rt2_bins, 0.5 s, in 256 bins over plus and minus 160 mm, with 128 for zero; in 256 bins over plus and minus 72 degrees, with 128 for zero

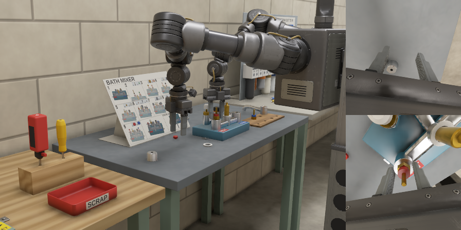R 460 88 921, 1 0 -100, -43 -90 0, 38. L 401 390 921, 0 0 -100, -98 19 -1, 56. Base. Camera -585 1430 1304, 68 -70 -22, -72 -70 1

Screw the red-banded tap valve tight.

0 128 128 128 127 129 225 167 128 128 128 128 128 128 125 128 128 128
